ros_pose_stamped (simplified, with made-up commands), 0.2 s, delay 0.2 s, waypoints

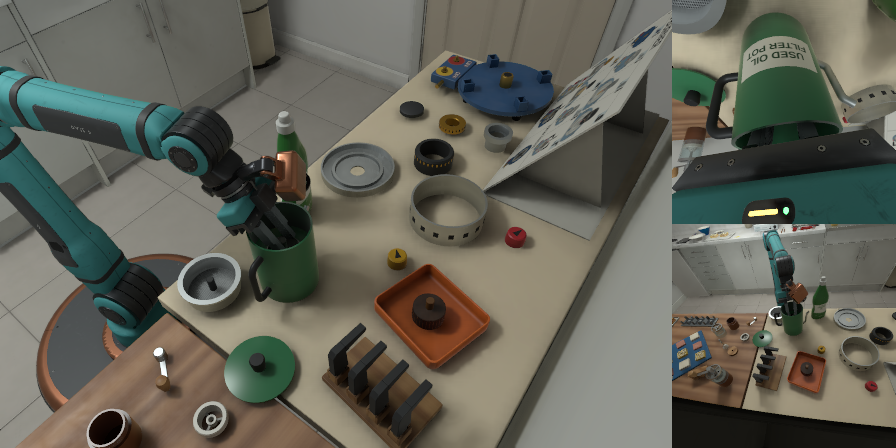R 575 -21 117, 52 -2 -86, 4 100 0, 28. Base. Camera 863 -502 765, -24 62 -74, 95 31 -5
pose: {position: {x: 0.5753, y: -0.0213, z: 0.1168}, orientation: {x: 0.020, y: 0.963, z: -0.007, w: 0.269}}
gripper: {position: 0.0276}
base: {forward: 0.0000, left: 0.0000, turn_left: 0.000}

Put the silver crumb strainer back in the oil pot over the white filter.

pose: {position: {x: 0.5563, y: -0.0275, z: 0.1568}, orientation: {x: 0.020, y: 0.964, z: -0.005, w: 0.265}}
base: {forward: 0.0001, left: 0.0003, turn_left: 0.000}
